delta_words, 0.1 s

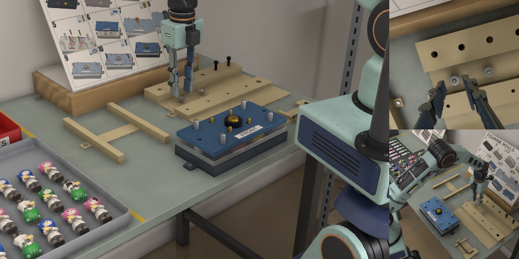R -24 583 1309, -1 100 0, 73 0 68, 36. Base. Camera 1436, 1 48 88, 100 -2 0

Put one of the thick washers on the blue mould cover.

R down 13 tipaway 0 B500500500
